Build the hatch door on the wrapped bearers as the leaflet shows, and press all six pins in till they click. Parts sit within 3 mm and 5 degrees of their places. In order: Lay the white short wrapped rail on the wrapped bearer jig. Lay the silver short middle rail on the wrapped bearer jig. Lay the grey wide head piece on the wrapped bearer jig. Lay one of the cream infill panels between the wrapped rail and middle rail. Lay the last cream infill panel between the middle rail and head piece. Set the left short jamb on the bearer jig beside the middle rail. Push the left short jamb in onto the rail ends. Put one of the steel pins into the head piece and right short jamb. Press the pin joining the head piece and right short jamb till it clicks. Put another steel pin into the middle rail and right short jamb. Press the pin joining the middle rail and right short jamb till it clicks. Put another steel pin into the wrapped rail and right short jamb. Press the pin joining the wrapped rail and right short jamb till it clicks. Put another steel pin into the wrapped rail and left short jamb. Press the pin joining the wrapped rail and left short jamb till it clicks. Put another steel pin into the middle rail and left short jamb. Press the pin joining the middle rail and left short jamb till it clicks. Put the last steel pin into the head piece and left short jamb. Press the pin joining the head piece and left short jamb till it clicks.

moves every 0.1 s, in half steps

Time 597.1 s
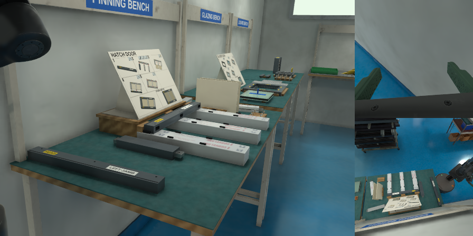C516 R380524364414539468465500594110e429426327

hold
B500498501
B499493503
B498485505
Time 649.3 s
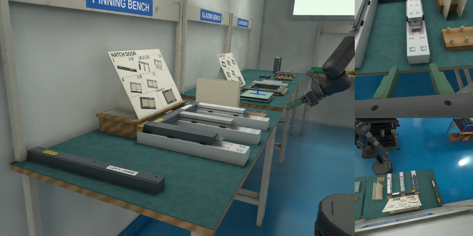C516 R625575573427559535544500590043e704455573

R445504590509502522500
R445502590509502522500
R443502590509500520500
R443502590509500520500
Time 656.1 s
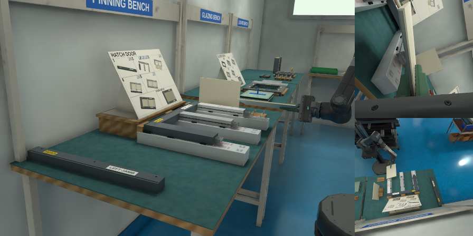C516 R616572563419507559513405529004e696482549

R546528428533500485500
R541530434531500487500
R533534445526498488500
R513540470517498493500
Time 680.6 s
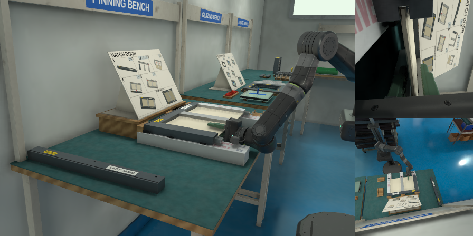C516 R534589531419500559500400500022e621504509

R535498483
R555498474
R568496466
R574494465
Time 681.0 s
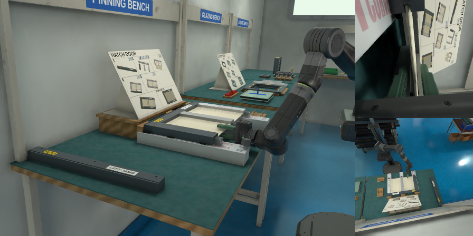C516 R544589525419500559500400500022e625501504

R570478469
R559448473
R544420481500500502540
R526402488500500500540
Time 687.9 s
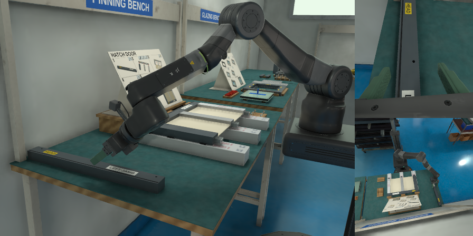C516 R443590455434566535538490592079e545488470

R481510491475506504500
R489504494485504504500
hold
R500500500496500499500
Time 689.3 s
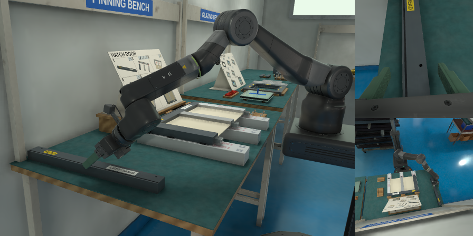C516 R438595455434569530541500591079e541494473

R473530514500500502500
R478524513
R486516510
R493506505
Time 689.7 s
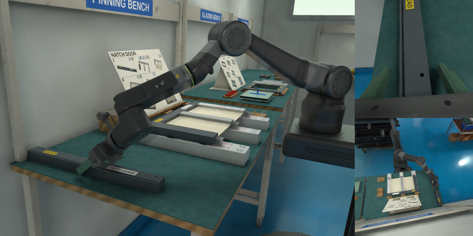C516 R433600457433568530541500591079e538501474

hold
hold
R502496502500500500460
R502496502500500500460
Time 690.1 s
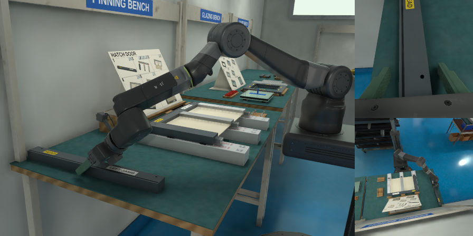C516 R432601458433568530541500591079e537502474

R502498500500500500460
hold
R502498500500500502460
R502496502500500502460
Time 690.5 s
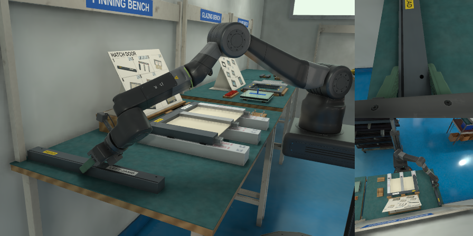C516 R432601458433568530541500591045e537502474

R502496500500500500490
R502496500500500500490
R502496500500500502490
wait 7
R502494500
hold
hold
R504482501
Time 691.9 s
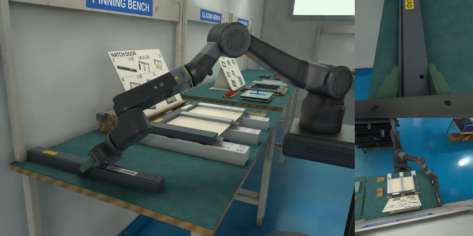C516 R432601458433568530541500591045e537502474

R504468501
R502448500
R504432501
R504414499
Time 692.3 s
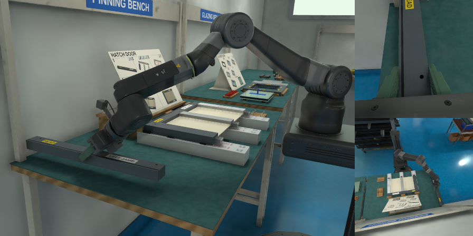C516 R433589457433568530541500591045e540495475

R511412496
R533436485
R554464476
R552484476
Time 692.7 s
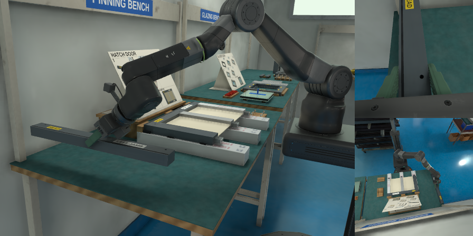C516 R440578454433568530541500591045e546483474

R539492482
R522498491
hold
hold
hold
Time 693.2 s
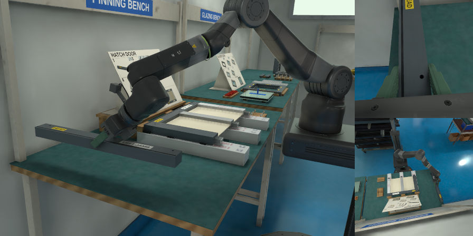C516 R444578452433568530541500591045e548480473

B500496500
B500486500
B500472499
B499459498
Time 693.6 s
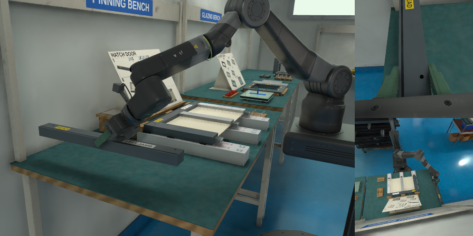C516 R446578457433568530541500591045e551480478

B499448498
B500442498
B500440498
B499442498
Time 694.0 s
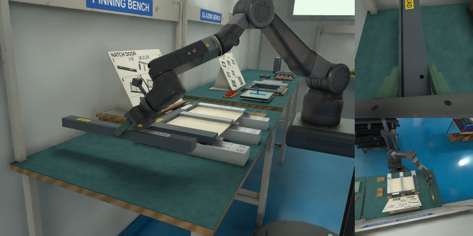C516 R455578477433568530542500591045e561480500

B499447498
B500457499
B500470499
B500484499
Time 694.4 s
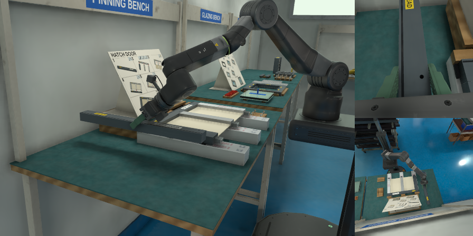C516 R465578497433568530542501591045e569481517

hold
hold
hold
hold
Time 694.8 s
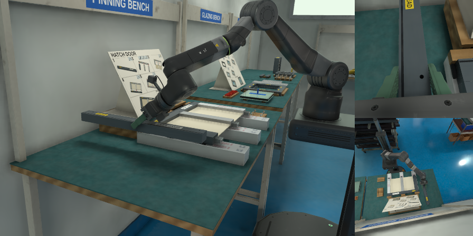C516 R465578499434568531542500591045e570481518

R510492504500498500500
R533482511502488500500
R560470520502476502500
R579466527500468502500
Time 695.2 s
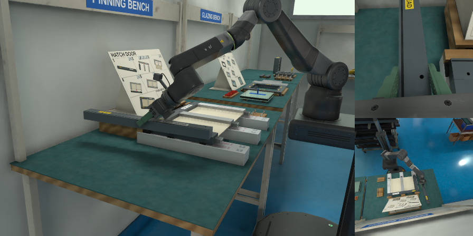C516 R472575501430567524533500594045e574472521

R587474528500466498500
R585482528501466496500
R585488526501466496500
R587492526499464496500
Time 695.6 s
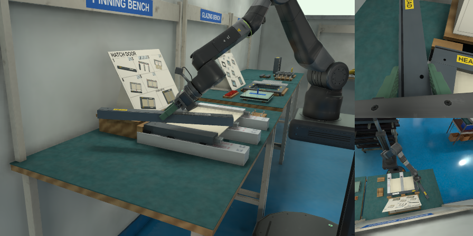C516 R490572506427568505506500600045e585457530

R589494526499464496500
R591496527498466498500
R595500525498466498500
R601502526500464500500
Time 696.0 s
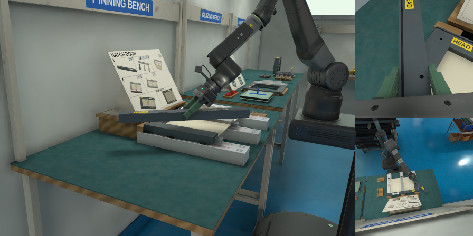C516 R509571512430570484479501598045e594448539

R603504527500464500500
R605508527500466502500
R607510527501468504500
R607508529501468504500
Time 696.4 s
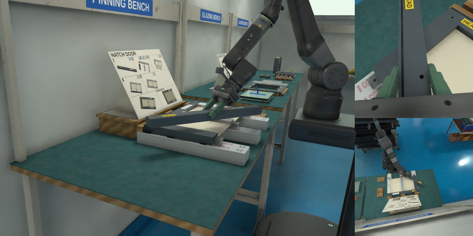C516 R529572516435569468456501590045e599443548

R605508529499466504500
R602508533500466502500
R598506534502466500500
R594502535502464500500
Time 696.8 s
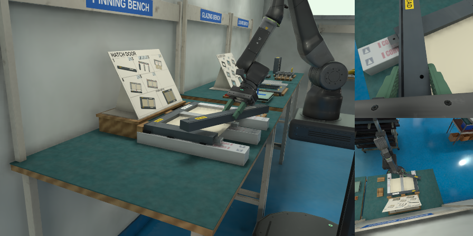C516 R554574523446567450432499573045e601441557

R589502537500464500500
R585502538500464498500
R579504537500466498500
R558514530500474498500
